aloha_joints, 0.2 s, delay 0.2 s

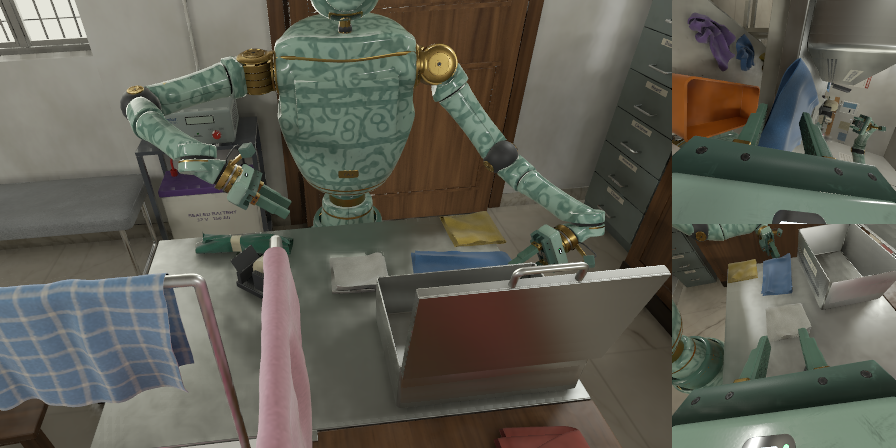R joints 93 63 -92 108 146 -55 -57, 482 -157 197, 7 82 -57, 99 1 14, 40. L joints 29 35 11 54 130 -113 20, 506 395 0, 34 -84 -42, 0 -44 90, 46. Torso joints 292. Base. Camera 1332 -43 769, -81 0 -59, 2 100 -3
[0.505, 0.614, 0.186, 0.938, 2.275, -1.974, 0.343, 0.42, 1.621, 1.104, -1.605, 1.879, 2.549, -0.953, -0.994, 0.36, 0.292, 0.000, 0.000, 0.000]

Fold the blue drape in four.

[0.507, 0.633, 0.183, 0.952, 2.297, -1.986, 0.370, 0.33, 1.621, 1.104, -1.605, 1.879, 2.549, -0.953, -0.994, 0.36, 0.292, 0.000, 0.000, 0.000]
